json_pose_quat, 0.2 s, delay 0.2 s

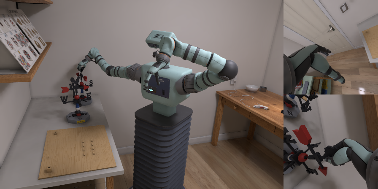R 44 -869 310, 0 -40 -92, 99 -13 5, 0, tips 12 32 104, 18 43 105, 3 44 105. L 422 200 501, 0 0 -100, -100 0 0, 81, tips 13 10 103, 18 -89 104, 3 -90 105. Base. Camera 1205 761 807, -74 -58 -34, -63 77 4
{"right": {"position": [0.044, -0.869, 0.310], "rotation": [0.154, 0.738, 0.643, -0.136], "gripper": 0.000, "thumb": [0.012, 0.032, 0.104], "index": [0.018, 0.043, 0.105], "middle": [0.003, 0.044, 0.105]}, "left": {"position": [0.422, 0.200, 0.501], "rotation": [0.001, 0.708, -0.707, -0.001], "gripper": 0.081, "thumb": [0.013, 0.010, 0.103], "index": [0.018, -0.089, 0.104], "middle": [0.003, -0.090, 0.105]}, "base": [0.000, 0.000, 0.000]}

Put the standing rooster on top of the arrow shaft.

{"right": {"position": [0.043, -0.869, 0.310], "rotation": [0.158, 0.713, 0.671, -0.130], "thumb": [0.015, 0.055, 0.093], "index": [0.016, 0.028, 0.096], "middle": [0.004, 0.036, 0.100]}, "left": {"rotation": [0.002, 0.708, -0.707, -0.001]}}
